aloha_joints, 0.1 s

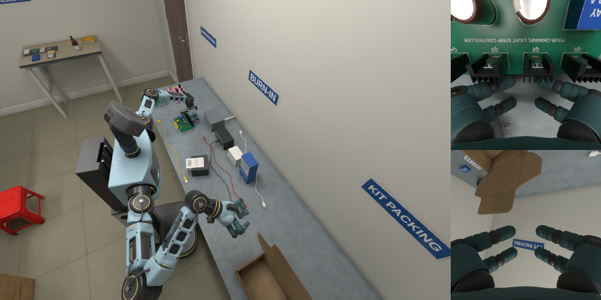R joints 72 92 -39 133 66 -86 -42, 464 -386 393, 77 -28 -58, 24 96 -14, 25, tips 19 -20 109, 19 20 109, -19 20 109, -19 -20 109. L joints 75 89 -105 69 102 -56 -99, 362 647 0, 10 3 -99, -25 97 0, 26, tips 19 21 109, 19 -21 109, -19 -21 109, -19 21 109. Torso joints 684. Base. Camera 311 -620 1146, 16 61 -78, 97 -23 2
[1.306, 1.550, -1.829, 1.200, 1.786, -0.981, -1.724, 0.23, 0.019, 0.021, 0.109, 0.019, -0.021, 0.109, -0.019, -0.021, 0.109, -0.019, 0.021, 0.109, 1.265, 1.599, -0.686, 2.329, 1.144, -1.500, -0.729, 0.22, 0.019, -0.020, 0.109, 0.019, 0.020, 0.109, -0.019, 0.020, 0.109, -0.019, -0.020, 0.109, 0.684, 0.000, 0.000, 0.000]

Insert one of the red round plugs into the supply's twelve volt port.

[1.340, 1.560, -1.792, 1.203, 1.756, -1.046, -1.718, 0.23, 0.019, 0.021, 0.109, 0.019, -0.021, 0.109, -0.019, -0.021, 0.109, -0.019, 0.022, 0.109, 1.264, 1.599, -0.686, 2.330, 1.145, -1.499, -0.729, 0.22, 0.019, -0.020, 0.108, 0.019, 0.020, 0.109, -0.019, 0.020, 0.109, -0.019, -0.021, 0.109, 0.684, 0.000, 0.000, 0.000]
